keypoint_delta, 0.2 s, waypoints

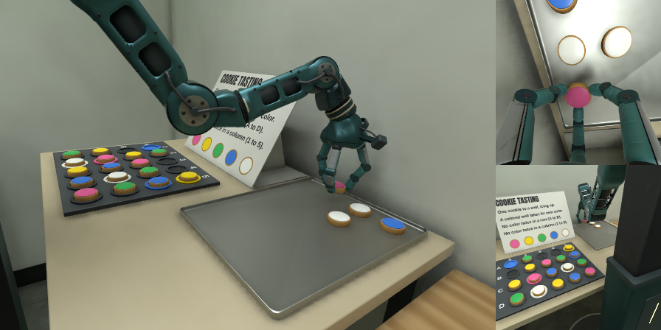R 214 248 615, 0 100 0, -100 0 5, 40, tips 0 -29 152, 24 14 152, -24 14 152. Base. Camera 296, 2 33 94, 100 -5 0

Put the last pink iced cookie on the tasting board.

R498499499484500501513500499t500507498i490494496m511494496 B500500500
